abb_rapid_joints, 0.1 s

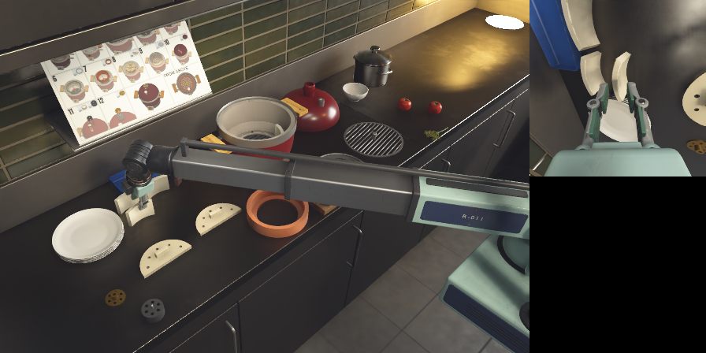R joints -36 90 268 268 -13 -73 129, 937 585 89, 35 0 -93, -93 1 -35, 30. Torso joints 715. Base. Camera -44 955 1028, 56 -50 -65, -67 -75 0
MoveAbsJ [-36.0,89.8,268.1,268.1,-12.7,-73.3,128.6], vmax, fine, tool0;
g_MoveTo 29.9;
Set_torso [715.0];
Set_base [0.0,0.0,0.0];

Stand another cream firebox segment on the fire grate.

MoveAbsJ [-36.0,89.6,268.8,268.8,-12.7,-73.1,128.6], vmax, fine, tool0;
Set_base [-0.1,0.0,0.0];
